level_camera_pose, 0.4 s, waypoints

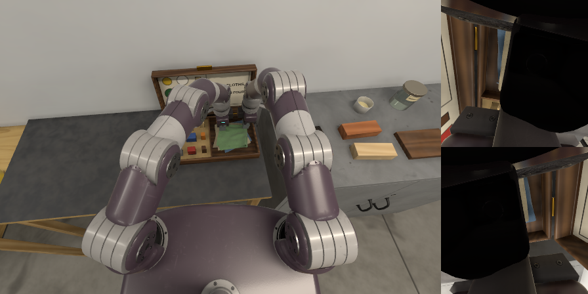R 113 783 560, -4 100 2, -10 -3 100, 4. L 8 784 549, 4 100 4, 11 3 -99, 4. Base. Head 0 60. Camera 839, 0 87 49, 100 0 0
R528696390496600502490497600004 L502696387504600504511503401004 B500500500 E500500

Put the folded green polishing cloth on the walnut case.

R528697395496600507490492599000 L501697392503600508511508401000
